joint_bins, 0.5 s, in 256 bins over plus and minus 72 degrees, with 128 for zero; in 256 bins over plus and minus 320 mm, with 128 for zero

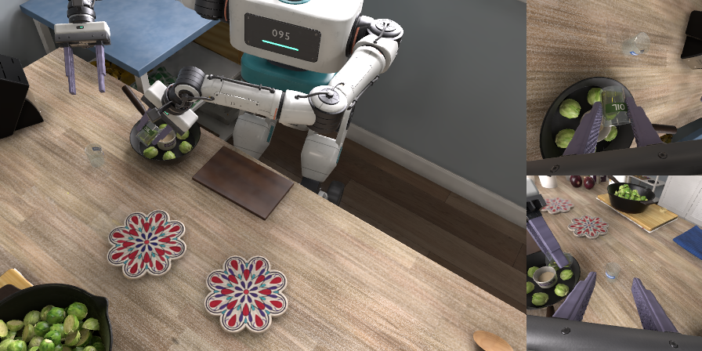R joints 116 114 -97 118 -67 60 -28, 418 -426 158, 71 41 -57, 50 -87 0, 62. L joints 90 -7 -82 71 96 -64 72, 429 -251 77, -2 -56 -83, -9 -83 56, 42. Torso joints 190. Base. Camera 1140 329 978, -60 -22 -77, -37 93 3

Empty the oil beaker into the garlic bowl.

128 128 127 128 128 127 127 123 125 131 128 134 126 135 105 78 129 128 128 128
